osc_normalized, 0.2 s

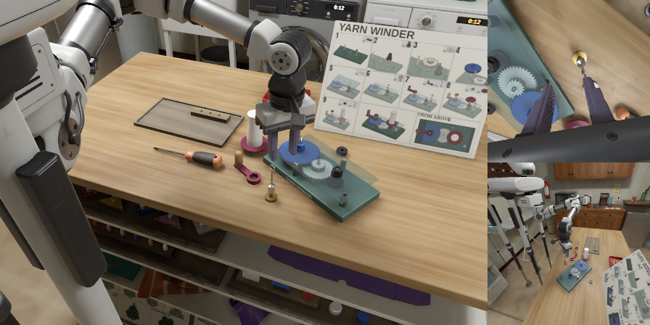R 571 -279 954, 1 0 -100, -70 71 0, 36. Base. Camera -60 -451 1470, 71 29 -64, 37 -93 -1

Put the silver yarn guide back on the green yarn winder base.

[-0.073, 0.071, -0.035, -0.006, 0.005, 0.288, 0.34, 0.000, 0.000, 0.000]
